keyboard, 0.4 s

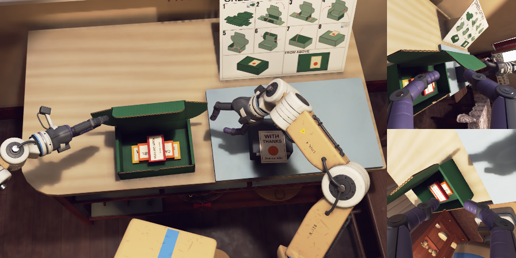R 86 1204 498, -57 82 3, 70 51 -50, 36, tips 0 -26 146, 0 26 146. L -242 1143 475, 76 39 52, 51 -86 -10, 36, tips 0 26 146, 0 -26 147. Base. Camera 1389, 1 93 37, 100 -1 0

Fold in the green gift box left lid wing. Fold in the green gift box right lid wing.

R> a1 r14 w13 i25 q25 l5 L> a20 f11 w9 i13 e10 j19 x1
